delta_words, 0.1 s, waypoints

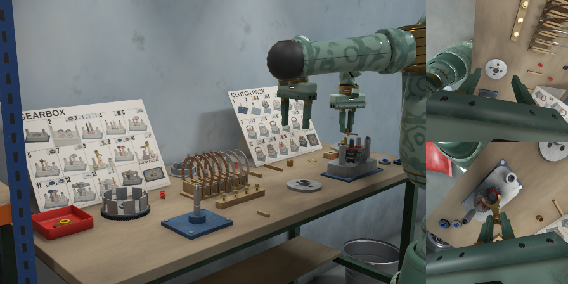R 461 313 1607, 1 100 -1, -98 0 -22, 17. L 242 249 1369, -1 100 0, -66 -1 75, 67. Base. Camera 466, 0 22 98, 100 0 0

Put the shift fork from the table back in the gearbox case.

R down 10 away 5 ccw 1 close 17 L left 1 near 1 B500500500
